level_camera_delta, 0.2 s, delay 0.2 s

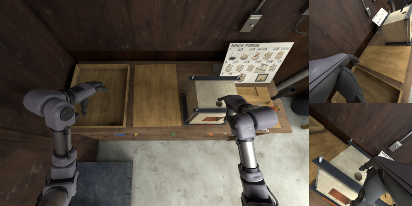R 349 643 223, 0 100 -1, 0 1 100, 69, tips 15 -12 123, 25 100 126, 5 43 74, -11 40 66, -27 37 59. L -271 573 234, 0 100 0, -50 0 -87, 96, tips 15 25 117, 27 -118 116, 5 -119 117, -17 -119 114, -42 -113 95. Base. Head 0 68. Camera 934, 0 93 37, 100 0 0

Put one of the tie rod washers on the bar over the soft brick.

R501469500500500500487t500512502i500496500m500500500r500500500l500500499 L500500500t500500500i500499499m500499501r500500500l500498499
